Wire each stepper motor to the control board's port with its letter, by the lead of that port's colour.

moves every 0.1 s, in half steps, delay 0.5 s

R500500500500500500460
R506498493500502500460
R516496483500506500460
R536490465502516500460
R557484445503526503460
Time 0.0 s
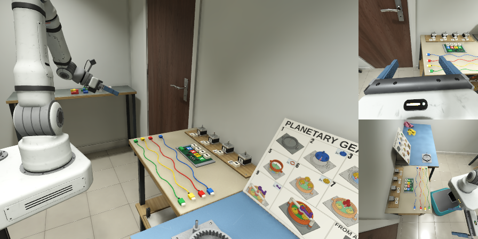C520 R422560508579549537548489413110e387461427

R576480424503534503460
R589476411503538503463
R595476404503540503500
R595476402503542503500
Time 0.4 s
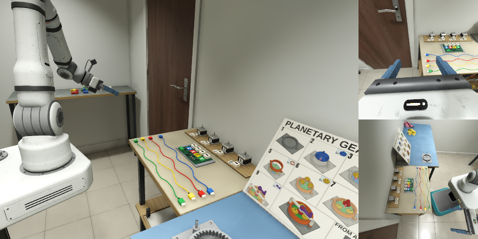C520 R424559506580549534545489411091e387460426

R595476402503544503500
R593476401503544503500
R593474401503544503500
R593474403504544501500
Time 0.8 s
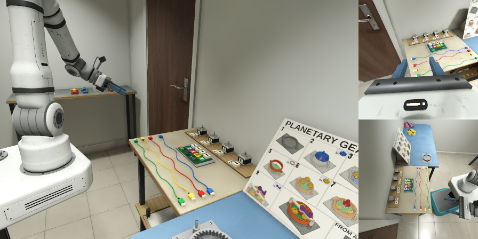C520 R441555489585551515522493403055e390459418

R593476403504544501500
R592476405503542503500
R593474403503542503500
R590474405503542503500
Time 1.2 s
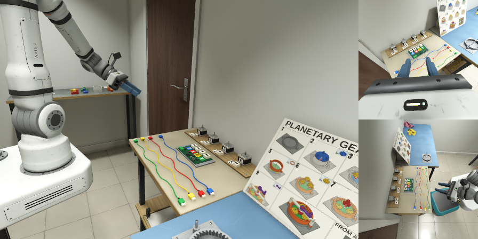C520 R461550468584553490491496401040e391458408

R590476405503544503500
R590476405503544503500
R592476407503542503500
R592476407504542501500
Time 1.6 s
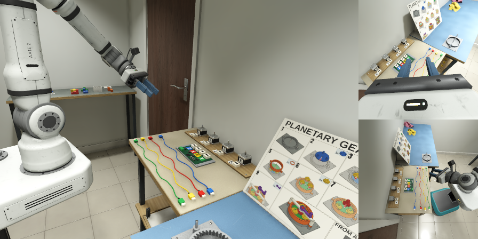C520 R480545447576556466460498408040e391458406

R585478412502540500500
R574480422502536502500
R558484441502526502500
R539490461502518500500
